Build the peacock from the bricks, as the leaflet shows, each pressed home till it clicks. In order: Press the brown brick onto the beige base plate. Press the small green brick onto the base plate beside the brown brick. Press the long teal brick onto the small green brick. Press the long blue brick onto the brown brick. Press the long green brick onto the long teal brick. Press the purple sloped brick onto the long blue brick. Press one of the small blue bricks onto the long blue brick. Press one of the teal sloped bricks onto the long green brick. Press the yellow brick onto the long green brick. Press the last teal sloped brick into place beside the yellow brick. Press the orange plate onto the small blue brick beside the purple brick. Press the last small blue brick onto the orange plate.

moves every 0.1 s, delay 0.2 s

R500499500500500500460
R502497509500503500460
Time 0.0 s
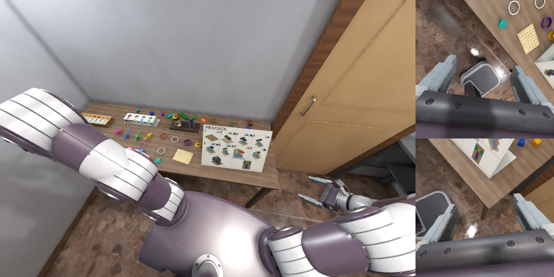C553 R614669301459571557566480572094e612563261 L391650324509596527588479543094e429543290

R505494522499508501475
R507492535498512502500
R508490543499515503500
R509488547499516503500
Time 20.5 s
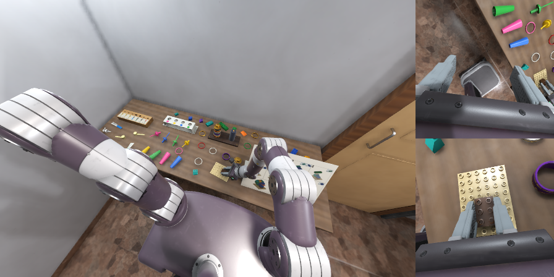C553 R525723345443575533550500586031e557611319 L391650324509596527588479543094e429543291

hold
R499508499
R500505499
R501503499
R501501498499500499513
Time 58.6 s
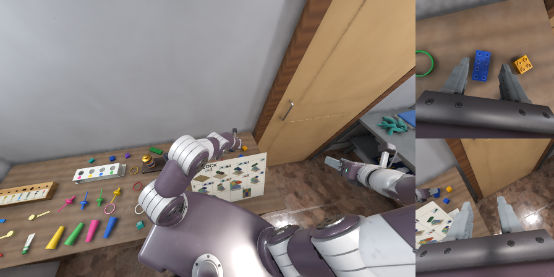C553 R622624313513571570598500482044e569534251 L544712391514584552596501473052e504613324

L499500500
hold
L499506506
L500517516501500499500
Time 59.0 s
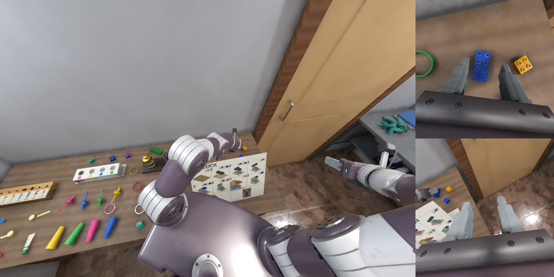C553 R622624313513571570598500482044e569534251 L544713391515584552596500473052e504614324

L500523517
L500521509
L500514502
L499508499
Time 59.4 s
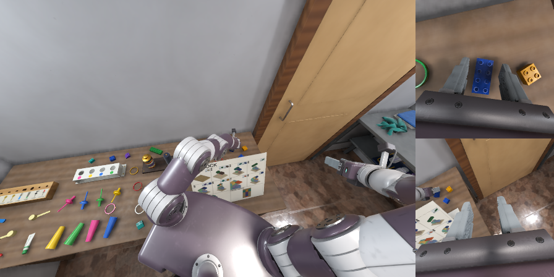C553 R622624313513571570598500482044e569534251 L544719396515584553596500473052e505621328

L499504498
L499501499
hold
hold
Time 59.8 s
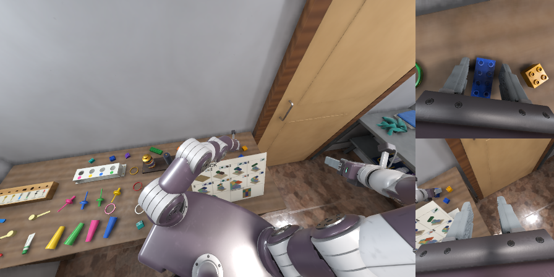C553 R622624313513571570598500482044e569534251 L544724396515583553596500473052e505626328

L499499500500500500460
L499499499500500500460
L498499499500500500460
hold
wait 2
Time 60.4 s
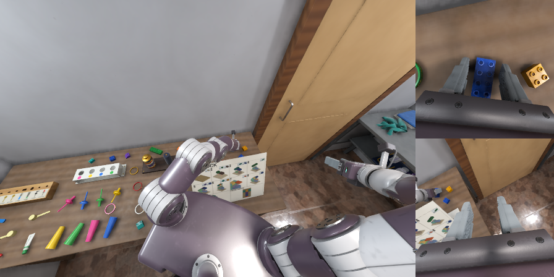C553 R622624313513571570598500482044e569534251 L544724396515584553596500473052e505626328

L499499499500500500465
hold
hold
hold
hold
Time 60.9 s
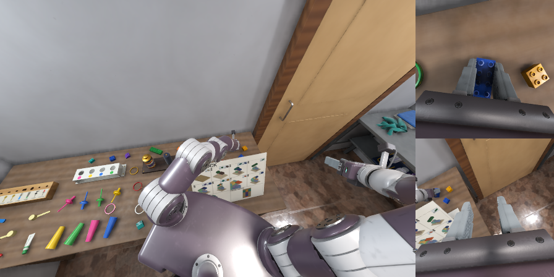C553 R622624313513571570598500482044e569534251 L544724397515584553596500473030e505626328

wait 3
L498499500
hold
hold
L499499499
hold
L499497499
L497483498
L494468497500501500500
L484460493500506500500
L474458487500512500500
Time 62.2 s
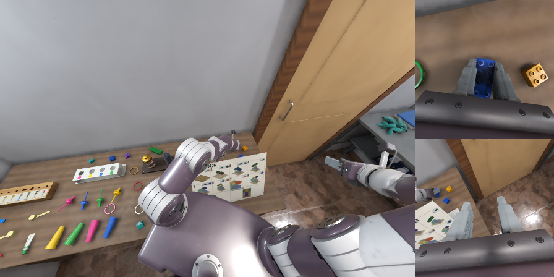C553 R622624313513571570598500482044e569534251 L544721396515583553596500473030e504623327

L466460483500515500500
L461464481499516501500
L460468480499516501500
L460470480499516500500
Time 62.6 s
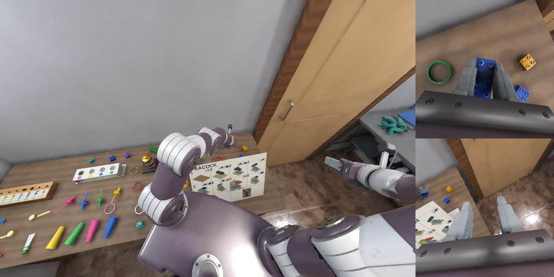C553 R622624313512571570598500482044e569534251 L534704392523583551591500459030e495604324

L459469480500517500500
L459469479500517501500
L459469478499516501500
L461471479499515501500
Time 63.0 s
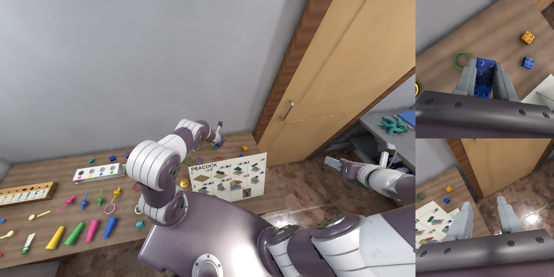C553 R622624313512571570598500482044e570534251 L518690384535583544578500438030e480588318

L468477483499513501500
L478484488499509500500
L488491493500505500500
hold
